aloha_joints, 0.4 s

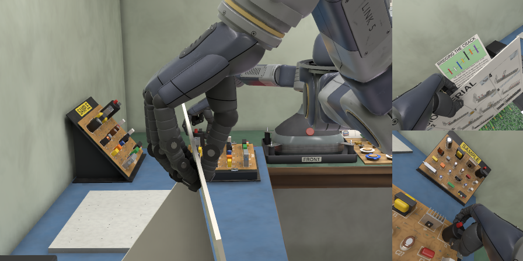R joints 61 79 -78 29 106 -59 -56, 586 -582 80, 6 -1 -100, 97 22 6, 32, tips 14 21 124, 24 68 125, 6 69 124, -10 43 56, -22 41 51. L joints 104 102 -40 34 85 -110 -45, 168 717 376, -3 -10 -99, -97 -24 5, 0, tips 15 -39 124, 21 -52 125, 4 -50 124, -13 -48 122, -28 -50 109. Torso joints 535. Base. Camera 7 1209 531, 30 -93 -22, -95 -30 -3
[1.813, 1.776, -0.692, 0.593, 1.486, -1.917, -0.794, 0.00, 0.015, -0.039, 0.124, 0.021, -0.052, 0.125, 0.004, -0.050, 0.124, -0.013, -0.048, 0.122, -0.028, -0.050, 0.109, 1.067, 1.379, -1.365, 0.507, 1.851, -1.030, -0.976, 0.33, 0.014, 0.021, 0.124, 0.024, 0.068, 0.125, 0.006, 0.069, 0.124, -0.010, 0.043, 0.056, -0.022, 0.041, 0.051, 0.535, 0.000, 0.000, 0.000]

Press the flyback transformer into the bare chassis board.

[1.812, 1.780, -0.690, 0.598, 1.488, -1.920, -0.787, 0.00, 0.017, -0.072, 0.106, 0.019, -0.029, 0.112, 0.005, -0.042, 0.119, -0.012, -0.045, 0.120, -0.028, -0.050, 0.109, 1.056, 1.371, -1.363, 0.486, 1.848, -1.036, -0.988, 0.18, 0.018, 0.048, 0.116, 0.022, 0.055, 0.121, 0.006, 0.057, 0.121, -0.011, 0.042, 0.056, -0.021, 0.041, 0.051, 0.534, 0.000, 0.000, 0.000]
